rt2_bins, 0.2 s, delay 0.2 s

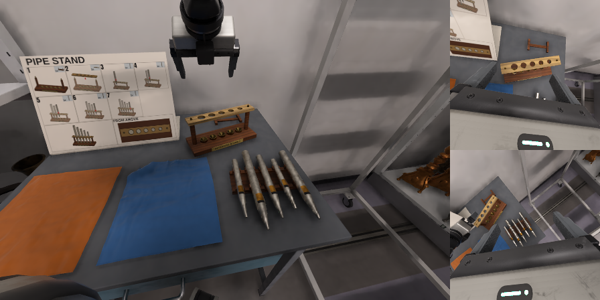R 428 -111 1279, 57 0 -82, 0 -100 0, 110. L 517 199 1090, 58 25 -78, 39 -92 0, 110. Base. Camera 121 26 1193, 73 23 -64, 30 -95 0

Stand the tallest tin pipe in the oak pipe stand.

0 128 128 128 128 128 128 0 127 124 123 135 138 105 93 128 128 128
